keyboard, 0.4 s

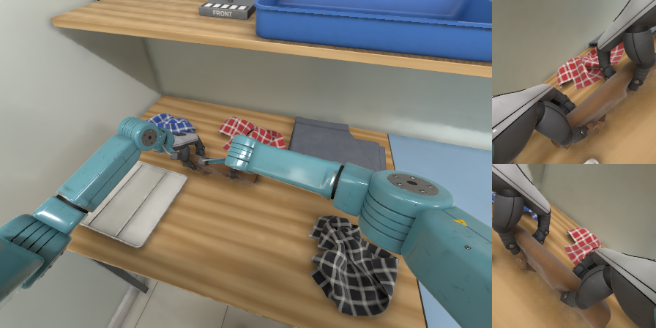R -36 521 431, -17 98 4, 15 -1 99, 24, tips 15 27 125, 21 66 126, 4 65 125. L -156 521 466, 17 98 -5, -40 3 -92, 23, tips 16 -28 125, 21 -66 126, 4 -66 125. Base. Head 9 49. Camera 1324, 0 75 66, 100 0 0

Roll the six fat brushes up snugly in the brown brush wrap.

R> a1 f2 s4 x3 L> a1 f2 s5 x3
